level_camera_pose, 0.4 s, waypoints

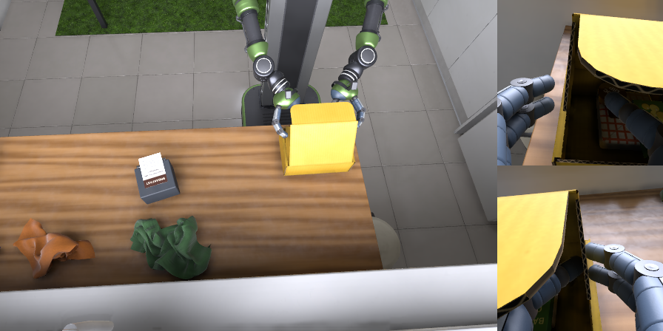R 143 905 517, 7 35 -93, -100 -1 -7, 0, tips 0 -4 143, 12 12 146, -12 14 145. L 341 905 552, 6 36 -93, -100 1 -6, 47, tips 0 32 145, 12 -32 146, -12 -32 146. Base. Camera 1040, 1 92 40, 100 -1 0
R536726379507535407400499493000t500500500i500500500m500500500 L585726388506536407400501494047t500500500i500500500m500500500 B500500500

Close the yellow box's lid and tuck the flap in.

R536727379507536407400499493000t500503499i500492497 L578716408479538410410530533047m500499500
